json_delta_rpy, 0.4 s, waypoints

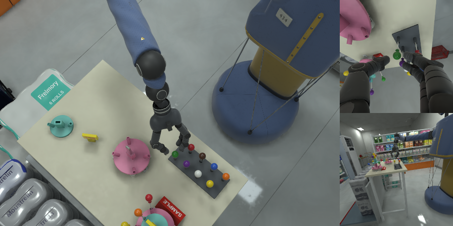R 766 -63 983, 25 49 -84, -90 44 -1, 33, tips 0 -28 177, 15 27 178, -15 27 178. Base. Camera 1018 132 2260, -26 -21 -94, -66 75 1

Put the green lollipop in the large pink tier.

{"arm": {"position": {"x": 8.4, "y": 16.2, "z": -27.8}, "rotation": {"roll": 0.1, "pitch": -0.1, "yaw": 0.0}, "thumb": {"thumb_x": 0.0, "thumb_y": -0.7, "thumb_z": -0.1}, "index": {"index_x": 0.0, "index_y": -0.8, "index_z": -0.1}, "middle": {"middle_x": 0.0, "middle_y": 0.1, "middle_z": -0.1}}, "base": {"forward": 0.1, "left": 0.0, "turn_left": 0.0}}
